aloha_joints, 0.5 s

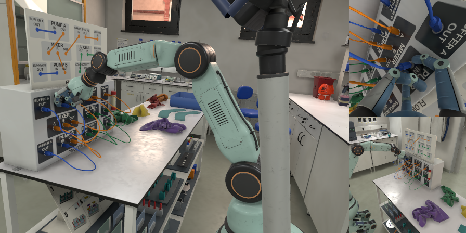R joints 9 15 77 17 32 -20, 686 -75 234, 73 2 -69, 69 1 73, 33, tips 0 28 103, 22 6 143, -22 6 143. Torso joints 145. Base. Camera 25 657 455, 26 -93 -25, -95 -29 8
[0.165, 0.264, 1.339, 0.301, 0.553, -0.354, 0.23, 0.000, 0.028, 0.103, 0.022, 0.006, 0.143, -0.022, 0.006, 0.143, 0.145, 0.000, 0.000, 0.000]

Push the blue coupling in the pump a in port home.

[0.163, 0.266, 1.338, 0.299, 0.552, -0.351, 0.17, 0.000, 0.028, 0.103, 0.015, 0.010, 0.148, -0.007, 0.012, 0.149, 0.145, 0.000, 0.000, 0.000]
